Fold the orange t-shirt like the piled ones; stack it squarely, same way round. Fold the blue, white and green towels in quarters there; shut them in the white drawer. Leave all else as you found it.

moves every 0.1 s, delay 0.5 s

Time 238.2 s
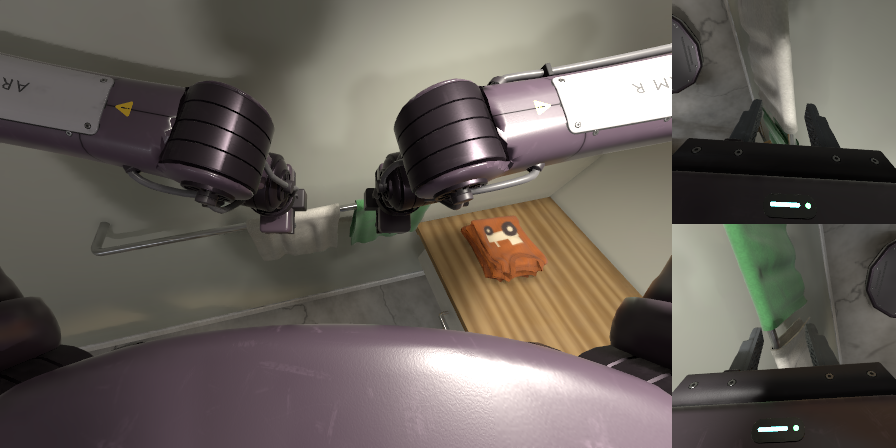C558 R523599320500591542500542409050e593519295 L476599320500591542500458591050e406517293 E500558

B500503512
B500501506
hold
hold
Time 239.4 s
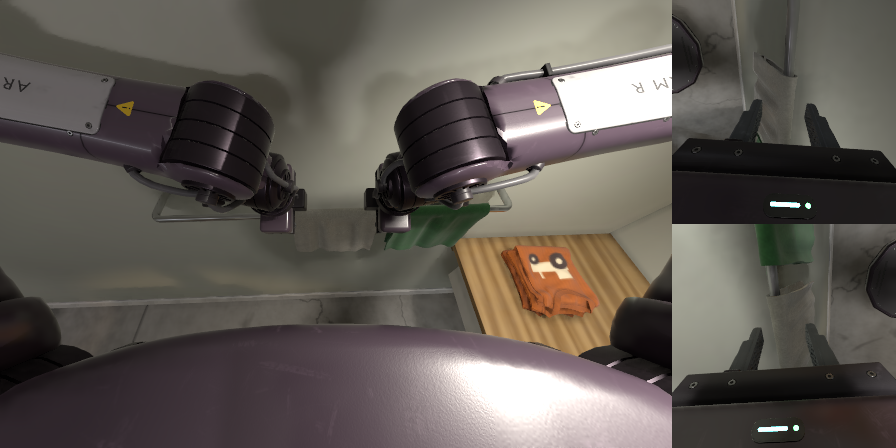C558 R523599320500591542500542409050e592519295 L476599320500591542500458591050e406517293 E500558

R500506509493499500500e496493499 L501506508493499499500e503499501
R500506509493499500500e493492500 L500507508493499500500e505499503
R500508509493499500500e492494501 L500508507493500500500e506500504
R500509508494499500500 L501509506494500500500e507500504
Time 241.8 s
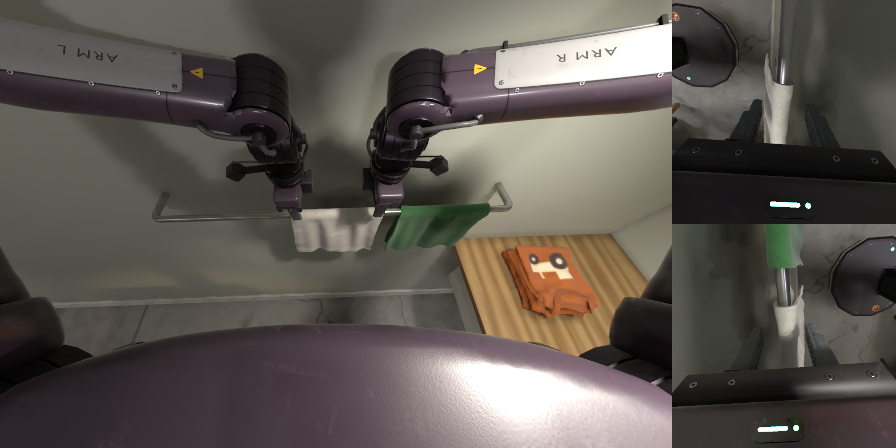C558 R524609332500599516504516401050e589517296 L477610330500599516497484599050e411515295 E500558

R501512500 L500511499500500500497
R500510500 L500510499
R500507500 L500508500
R500503499 L500504500
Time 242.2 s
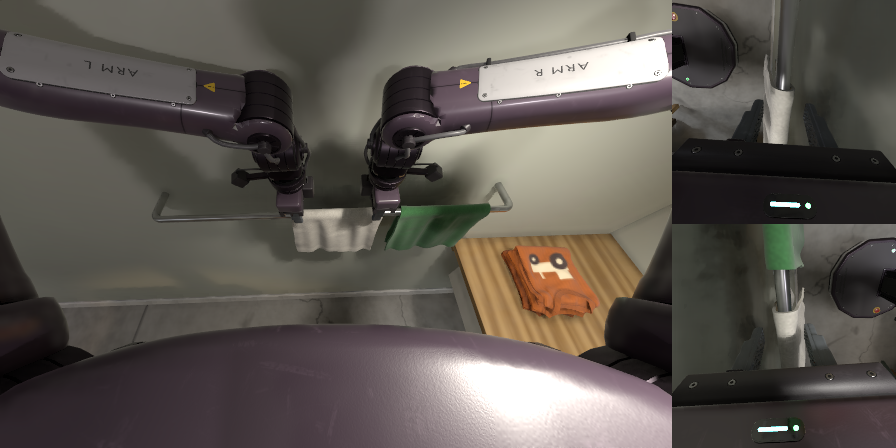C558 R524615333500599515504515401044e588519298 L477615331500599516497484599047e412518297 E500558

hold
hold
R500499499501500500497 L500499498500500500497
hold
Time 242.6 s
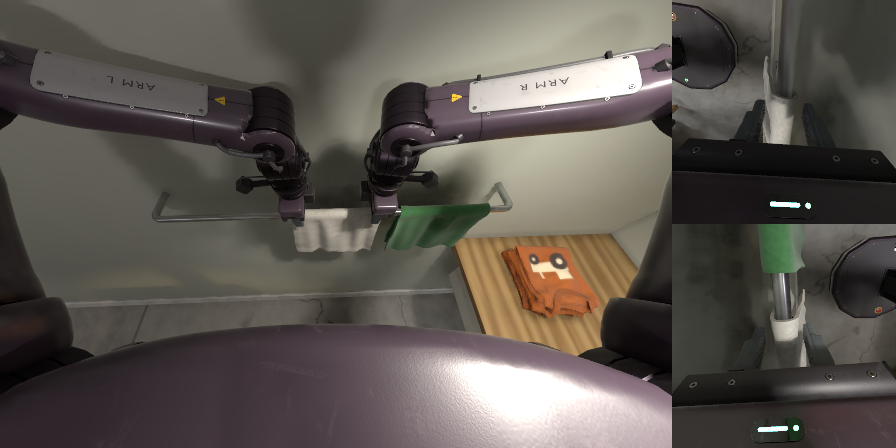C558 R524620333500599515504515401044e588523299 L477620331500599515497485599044e413521299 E500558

R500500499
hold
R500499498500500500497 L500499499500500500497
R500499498 L500499498
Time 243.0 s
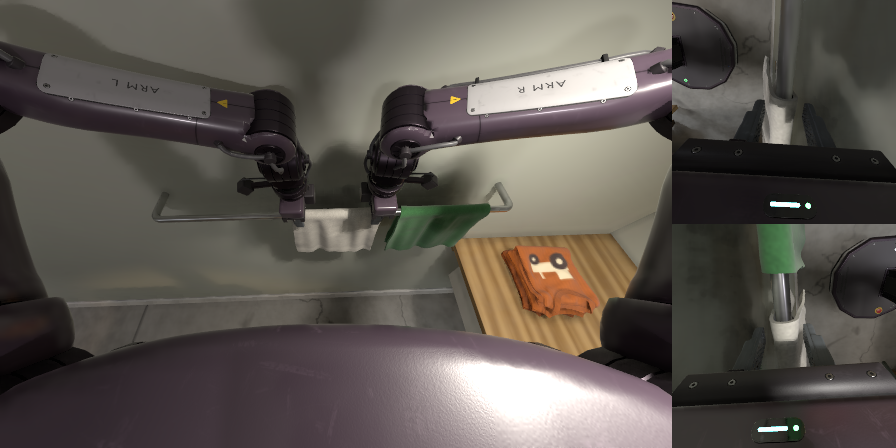C558 R524621333500599515504515401044e588523300 L477621332500599516497484599044e413521299 E500558

R500499499500500500497 L500499498500500500497
hold
R500500499500500500497 L500499499500500500497
hold
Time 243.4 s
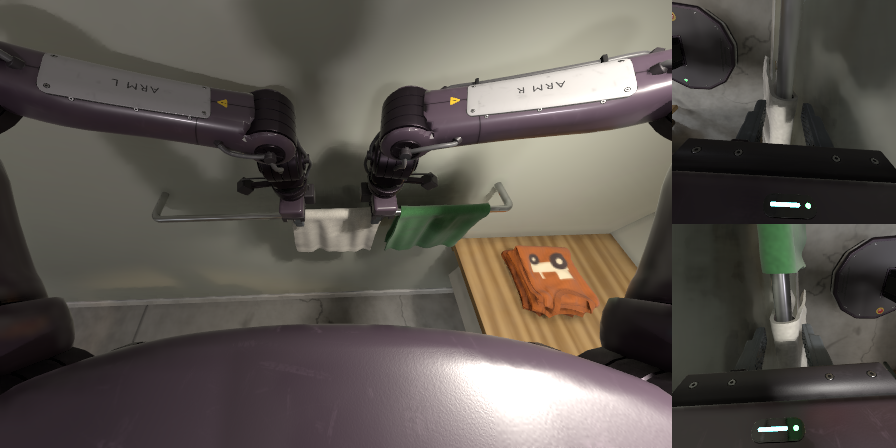C558 R524621334500599516504516401038e588523300 L477621332500599515497485599038e413521299 E500558

R500499498500500500497 L500500499501500500497
hold
R500499499500500500497 L500499498500500500497
hold
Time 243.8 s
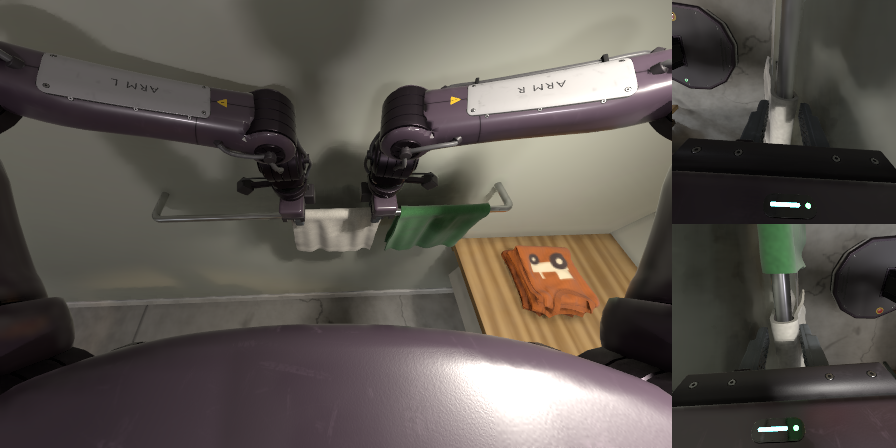C558 R524621334500599516504516401032e588523300 L477621332500599515497485599032e413521299 E500558

R500499499500500500497 L500499500500500500497
hold
R500499500500500500497 L500500500500500500497
hold
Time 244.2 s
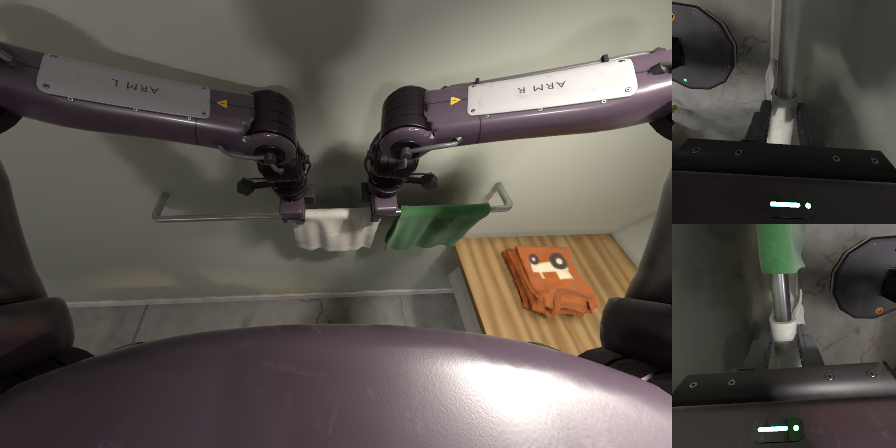C558 R524621333500599515504515401027e588523300 L477621331500599516497484599027e413521299 E500558

R500499500501500500497 L500500500500500500497
hold
R500499500500500500497 L500500500501500500497
hold
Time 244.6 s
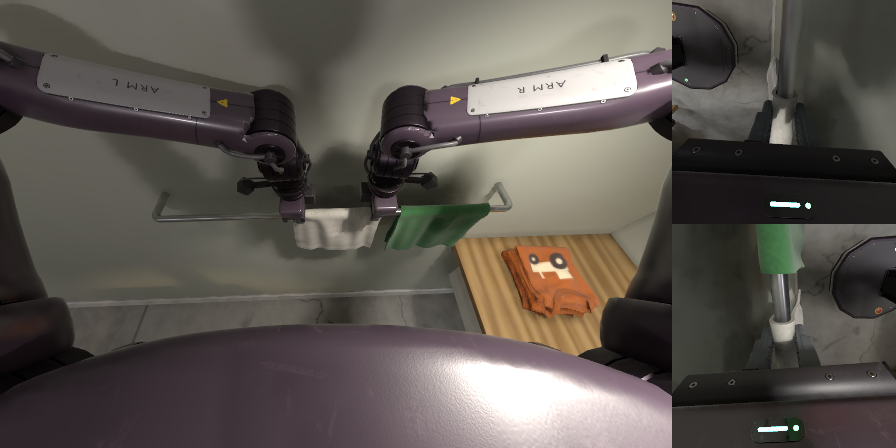C558 R524621333500599515504515401023e588523300 L477621332500599515497485599023e413521300 E500558

hold
hold
hold
hold
